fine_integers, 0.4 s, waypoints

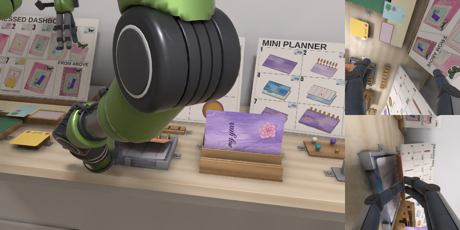R 381 -67 66, 97 14 -19, 19 2 98, 0, tips 0 -4 143, 12 7 146, -12 7 146. L 636 217 247, 0 -9 -100, 93 36 -3, 126, tips 0 75 145, 12 -74 147, -12 -74 147. Base. Camera -339 -434 434, 89 28 -35, 31 -95 3
38070,-6713,6628,12738,14553,12132,0,0,-383,14314,1151,735,14579,-1151,739,14587,63562,21710,24677,17483,25482,-1133,12610,0,7518,14543,1152,-7408,14653,-1151,-7408,14653,0,0,0

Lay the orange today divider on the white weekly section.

38847,-6659,6471,12752,14566,12110,0,0,2099,12723,1151,-1504,13420,-1151,-1494,13439,63556,21699,24674,17481,25478,-1133,12610,0,7519,14542,1151,-7410,14652,-1152,-7410,14652,2,3,0
